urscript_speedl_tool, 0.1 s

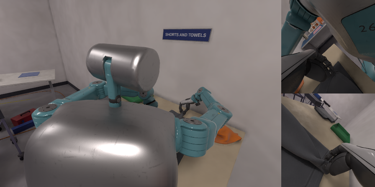R 347 549 838, 0 100 0, -74 0 67, 0, tips 18 43 123, 25 58 126, 4 54 124. L 95 460 496, -1 100 0, -72 -1 69, 0, tips 15 -44 122, 24 -56 124, 4 -57 125. Base. Camera 1438, 1 42 91, 100 -2 0

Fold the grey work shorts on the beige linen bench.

speedl(in_tool([0.000, -0.007, 0.024, 0.00, 0.00, 0.00]), a=5) # right
rq_move(255) # right
set_thumb([0.000, 0.000, 0.000]) # right
set_index([0.000, 0.000, 0.000]) # right
set_middle([0.000, 0.000, 0.000]) # right
speedl(in_tool([0.000, -0.072, 0.087, 0.00, 0.00, 0.00]), a=5) # left
rq_move(255) # left
set_thumb([0.000, 0.000, 0.000]) # left
set_index([0.000, 0.000, 0.000]) # left
set_middle([0.000, 0.000, 0.000]) # left
set_base([0.000, 0.000, 0.00])
